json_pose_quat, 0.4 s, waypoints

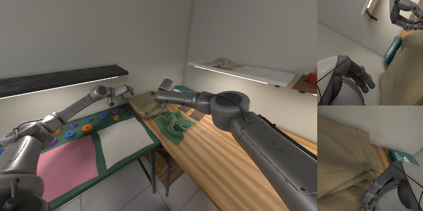R 800 168 49, -1 0 -100, 97 23 -1, 0, tips 17 42 134, 25 57 135, 6 58 135, -11 53 131. L 786 439 107, 64 4 -77, -63 60 -49, 45, tips 13 -20 134, 25 -81 135, 7 -81 136, -11 -82 131. Base. Head 15 33. Camera 141 26 497, 81 22 -55, 26 -97 0
{"right": {"position": [0.800, 0.168, 0.049], "rotation": [0.004, -0.620, -0.784, 0.000], "gripper": 0.000, "thumb": [0.017, 0.042, 0.134], "index": [0.025, 0.057, 0.135], "middle": [0.006, 0.058, 0.135], "ring": [-0.011, 0.053, 0.131]}, "left": {"position": [0.786, 0.439, 0.107], "rotation": [0.312, -0.426, 0.839, -0.132], "gripper": 0.045, "thumb": [0.013, -0.020, 0.134], "index": [0.025, -0.081, 0.135], "middle": [0.007, -0.081, 0.136], "ring": [-0.011, -0.082, 0.131]}, "base": [0.000, 0.000, 0.000], "head": [0.261, 0.575]}

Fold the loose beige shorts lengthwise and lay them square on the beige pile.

{"right": {"position": [0.803, 0.165, 0.049], "rotation": [0.002, -0.621, -0.784, 0.000], "gripper": 0.003, "thumb": [0.016, 0.039, 0.134], "index": [0.025, 0.061, 0.135], "middle": [0.006, 0.061, 0.135], "ring": [-0.011, 0.057, 0.132]}, "left": {"position": [0.787, 0.439, 0.106], "rotation": [0.312, -0.424, 0.840, -0.129], "thumb": [0.014, -0.020, 0.134], "index": [0.024, -0.082, 0.135], "middle": [0.007, -0.082, 0.135], "ring": [-0.011, -0.081, 0.132]}, "base": [0.000, 0.000, 0.001]}
